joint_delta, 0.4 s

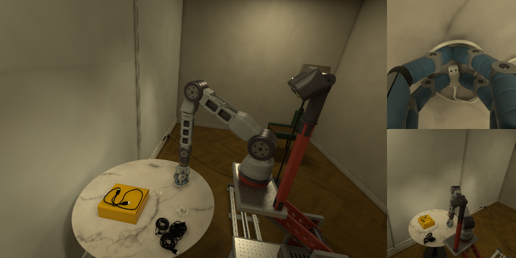R joints 20 58 123 -17 -3 -15, 631 -144 15, 4 0 -100, 98 21 4, 0, tips 18 -5 146, 18 7 146, -18 16 146, -18 -10 146. Torso joints 504. Base. Camera 499 826 835, 8 -92 -39, -99 -13 9

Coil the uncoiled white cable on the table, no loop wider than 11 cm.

R493502499745502768500t500509496i500487495m500485495r500513495 B500500500
